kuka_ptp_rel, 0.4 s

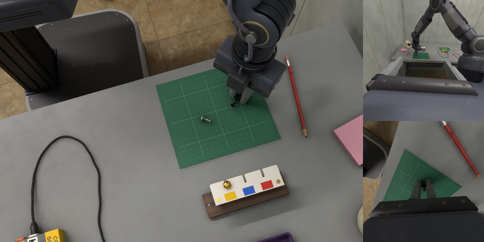R joints 9 46 -39 84 7 46 98, 444 -492 16, -7 -7 -99, 68 -73 0, 14. L joints 5 25 -8 123 70 78 31, 369 49 253, 2 -100 -7, -100 -2 0, 110. Torso joints 499. Camera 312 -756 652, 1 34 -94, 98 -19 -6

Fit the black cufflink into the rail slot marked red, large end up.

R: PTP_REL {A1 -0.32, A2 -0.55, A3 -0.27, A4 -0.13, A5 -0.21, A6 0.80, A7 0.04}
R: GRIP(10.2)
